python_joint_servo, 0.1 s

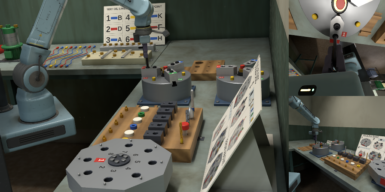R joints -14 25 -35 102 -2 69 151, 524 -104 186, -1 0 -100, -31 -95 0, 7. Torso joints 457. Base. Camera -163 -1643 622, 37 86 -35, 90 -42 -9
arm.servo_j([-0.237, 0.441, -0.616, 1.782, -0.038, 1.196, 2.634])
arm.gripper.move(0.007)
torso.move(0.457)
base.move(0.000, 0.000, 0.000)

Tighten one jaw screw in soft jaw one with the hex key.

arm.servo_j([-0.275, 0.444, -0.667, 1.786, -0.010, 1.197, 2.793])
arm.gripper.move(0.000)
